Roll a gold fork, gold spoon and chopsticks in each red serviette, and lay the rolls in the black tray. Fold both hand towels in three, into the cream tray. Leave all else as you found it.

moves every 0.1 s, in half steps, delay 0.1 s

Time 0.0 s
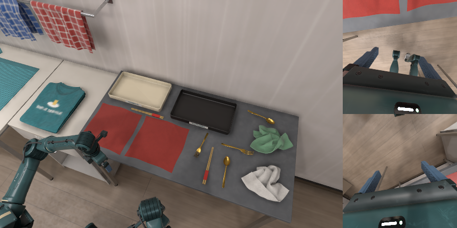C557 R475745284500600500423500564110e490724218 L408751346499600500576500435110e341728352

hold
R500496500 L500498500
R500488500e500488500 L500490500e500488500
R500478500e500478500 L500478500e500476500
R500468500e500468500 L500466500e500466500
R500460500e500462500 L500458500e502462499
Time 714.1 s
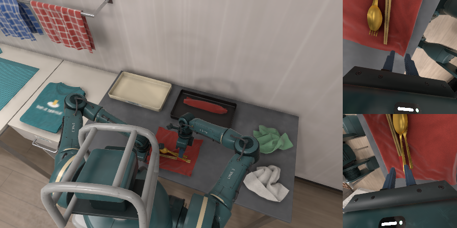C557 R502767361490595470529532590024e562689332 L458771359500600500473500404028e392689384

R513504463523498493500 L510508494
R507510458523498493503 L512508493
R503518454524498490500 L515508494
R498522451524496490500 L513508495
R496522457519496495500 L511508496
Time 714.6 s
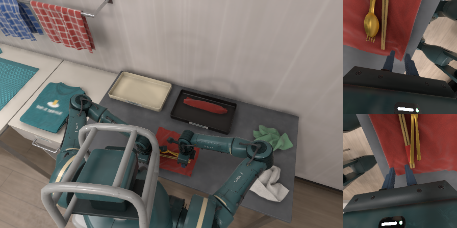C557 R504770351497599490530510595027e568686327 L461773357500600500473500404028e396691384

R497518465516496496500 L509506496
R500510478
hold
R500500500500500500500
hold
hold
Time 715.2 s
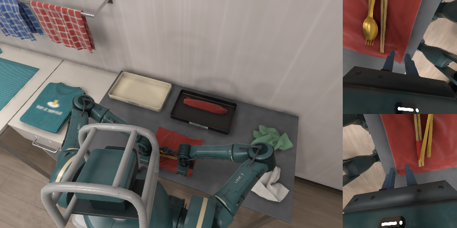C557 R504773344500600500528500596027e570686325 L463774356500600500473500404028e398692384

R501510502 L500510500
R501522502 L500522500
R500528500 L500528500
R500528500e490510508 L500526500
R500524500e492508507 L500522500e502510499
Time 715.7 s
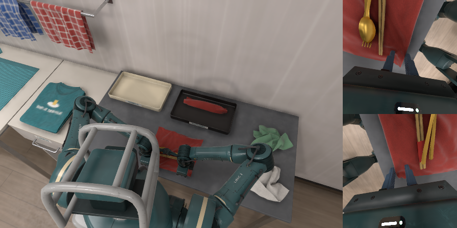C557 R504778344500600500528500596027e569689326 L463779356500600500473500404028e399694384

R501516502 L500516500500500500497e506504500
R501508502500500500497 L500508500
R501504502500500500492 L501502502500500500494
R501504504 L500504504
R504504505500500500493 L500504506500500500493
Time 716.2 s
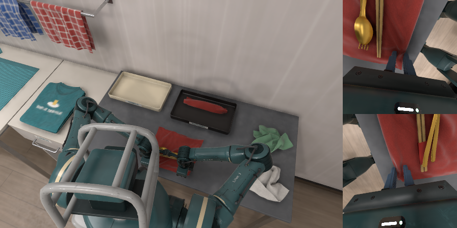C557 R504781345500600500528500596019e568690327 L463781356500600500473500404019e400695384

R505504507 L501504508
R503504507500500500495 L502504510502500499495
R504504509 L502502510
R505504507499500498497 L501504508501500502497
R505504507 L501504508
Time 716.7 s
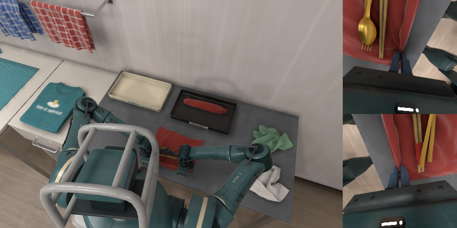C557 R505780346500600500527500596005e568690327 L463781358500600500472500404005e399695384

R505504507 L501504508500500500497
hold
R501504504500500500497 L500504504
hold
hold
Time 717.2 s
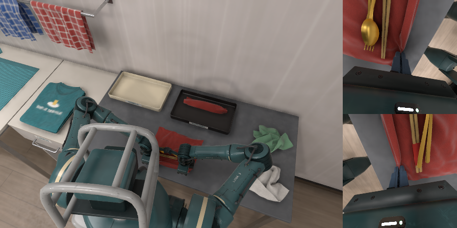C557 R505780348500600500527500596002e568690327 L464781359500600500472500404002e399695384

L499504503
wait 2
R503496503498502501500 L500496506498500501500
R505488507494502502500 L502488510494500502500
R506480510493500503500 L503480512493498503500
R506476510492500501500 L503476512493498503500
R504476511492500501500 L503476512493500505500
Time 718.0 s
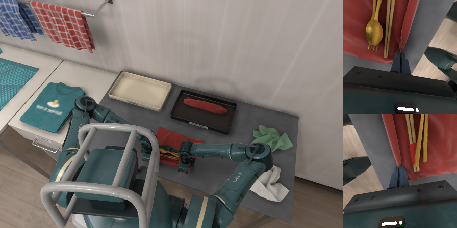C557 R506777349498600496528504596002e569688326 L464778361499600496473496404002e398693384

R505478513493500503500 L504478511493500505500
R507480512491500504500 L505480513491500504500
R506482515491500504500 L504480516491500504500
R506482515490500502500 L505482517491500504500
R507484517490500502500 L505484517491500504500
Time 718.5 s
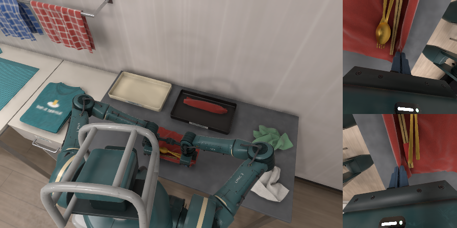C557 R507772352496599489528512595002e569686326 L465773364496599489473488404002e399691384

R507486519491500504500 L507486517489500504500
R507490517489500504500 L507488517489500504500
R507492517489500504500 L505492517489500504500e509498501
R507494517488500503500 L507494519490500502500e509496501
R507496519488500503500 L507496519491500504500
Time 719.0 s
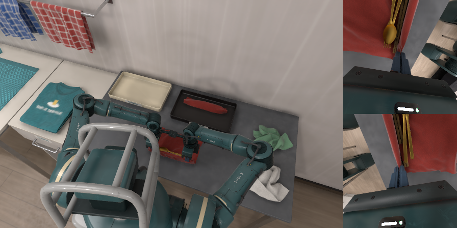C557 R509768358492597478527523593002e568686327 L467769370492597478474477406002e401690385

R507496519489500504500 L505496519489500504500
R507496519489500504500 L505496519487500505500
R507498517489500504500 L505498519489500504500
R508502516488500503500 L507502519489500504500
R508506516488500503500 L507504517489500504500
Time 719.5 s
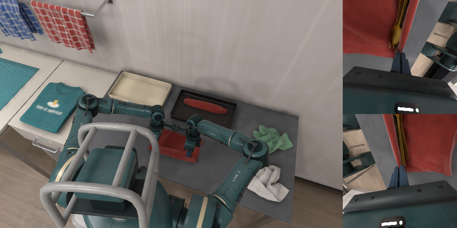C557 R510767362489594468526534591002e566689329 L469768374489594468475467409002e404692385

R507508517489500504500 L505508517489500504500
R506510515489500504500 L505510517489500504500
R506512515488500503500 L504512516489500504500
R506512515491500504500 L505514513491502504500
R504514511491500504500 L503514514490500502500
